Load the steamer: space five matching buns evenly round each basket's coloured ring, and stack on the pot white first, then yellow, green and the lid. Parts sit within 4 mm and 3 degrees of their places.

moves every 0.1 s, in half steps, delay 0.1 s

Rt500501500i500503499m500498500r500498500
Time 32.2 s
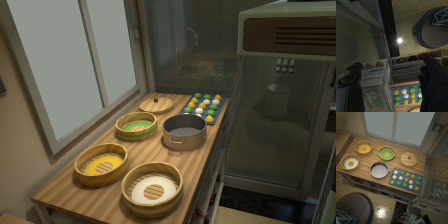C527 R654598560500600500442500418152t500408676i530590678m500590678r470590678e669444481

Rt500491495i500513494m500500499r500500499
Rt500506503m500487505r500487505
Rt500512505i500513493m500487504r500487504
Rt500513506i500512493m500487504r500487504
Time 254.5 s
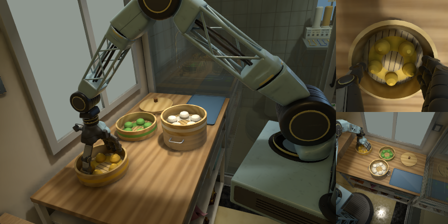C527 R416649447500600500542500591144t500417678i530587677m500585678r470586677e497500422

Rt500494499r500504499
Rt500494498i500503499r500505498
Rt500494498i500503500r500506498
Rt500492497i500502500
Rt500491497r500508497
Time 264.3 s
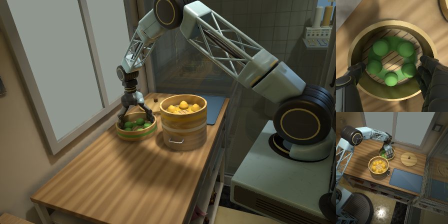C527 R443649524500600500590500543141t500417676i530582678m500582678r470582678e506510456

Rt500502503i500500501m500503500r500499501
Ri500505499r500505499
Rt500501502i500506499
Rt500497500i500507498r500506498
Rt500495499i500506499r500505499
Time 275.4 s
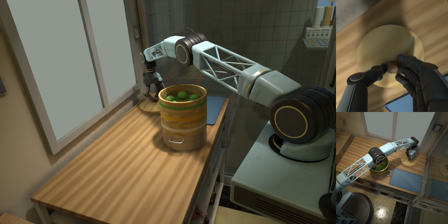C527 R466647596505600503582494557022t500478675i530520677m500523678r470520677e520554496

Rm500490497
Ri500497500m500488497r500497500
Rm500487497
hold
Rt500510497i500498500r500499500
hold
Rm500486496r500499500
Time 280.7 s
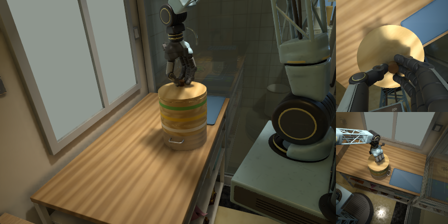C527 R507586496506600506582492557020t500480675i530513676m500524679r470514676e567460415

R500500500t500506498m500488496
Rt500503499m500494498
Rt500499500m500501500
Ri500501500r500501500
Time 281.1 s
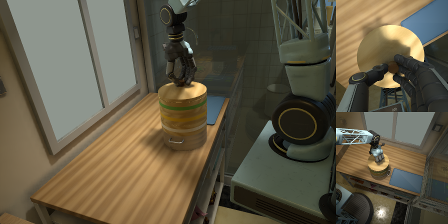C527 R507586496506600506582492557021t500480676i530513676m500524679r470514676e567460415

Rt500499500
Rt500499500i500502500m500501500r500502500
Rt500498500i500503500r500503500
Rt500494500i500508501m500505500r500508501
R500500500t500490500i500512501m500507499r500512501
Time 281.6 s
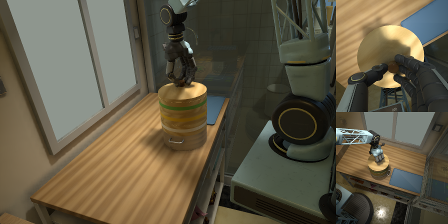C527 R507586496506600506582492557026t500477676i530516676m500527679r470516676e567460415

Rt500492500i500511501m500505499r500511501
Ri500508501m500502499
Rm500499500r500504501
Rm500498500
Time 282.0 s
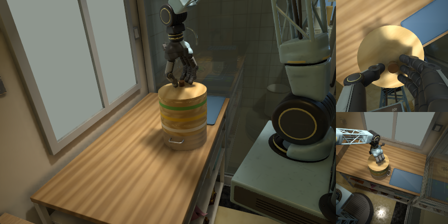C527 R507586496506600506582492557040t500469676i530528678m500532678r470528677e567460415

Rm500498500
Ri500501500
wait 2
R500482500t500497500i500503500m500502500r500503500
R501460498t500494500i500506500m500505500r500506500
R505434494t500491500i500509500m500509500r500509500
R513420486499500502500t500489500i500511500m500511500r500511500
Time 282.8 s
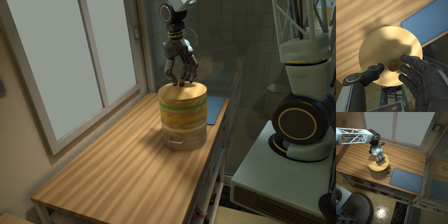C527 R507583496505600506582492557042t500466676i530532678m500532678r470531678e569460413

R530422467497500503500t500488500i500512500m500511500r500512500
R545434448494500504500t500488500i500512500m500511500r500512500
R558456434494500504500t500488500i500512500m500512500r500512500
R562472429494500504500t500487500i500511500m500512500r500512500
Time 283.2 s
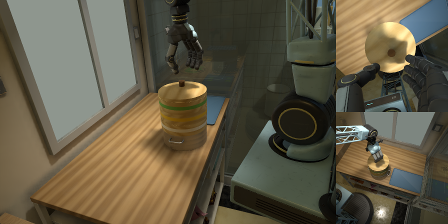C527 R512568490503600504582495557067t500454676i530545678m500544678r470545678e579458404

R562486429494500504500t500487500i500511500m500512500r500512500
R555492435i500509500m500509500
R542498449495500502500
R528500467
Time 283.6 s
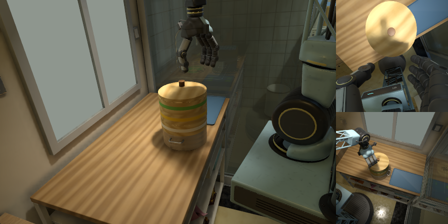C527 R524564476500600502582499557095t500440676i530558678m500558678r470559678e594457391

R514502484i500501500
hold
hold
Rt500499500
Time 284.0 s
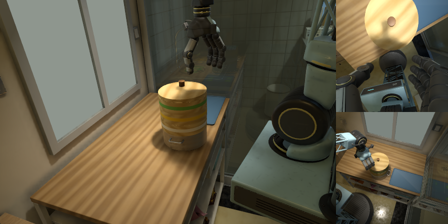C527 R528564471500600500582500557099t500438676i530560678m500560678r470560678e598458387

R502500501
hold
hold
hold
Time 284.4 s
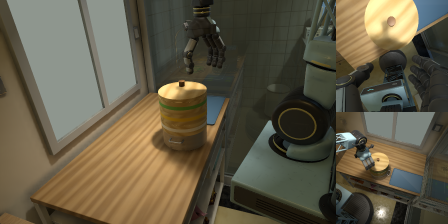C527 R528564471500600500582500557099t500438676i530560678m500560678r470560678e598458387

hold
hold
hold
hold
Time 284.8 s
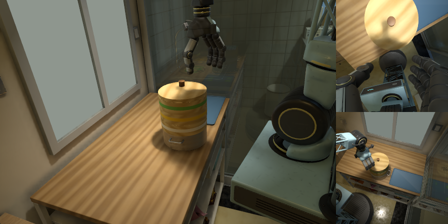C527 R528564471500600500582500557099t500438676i530560678m500560678r470560678e598458387

done
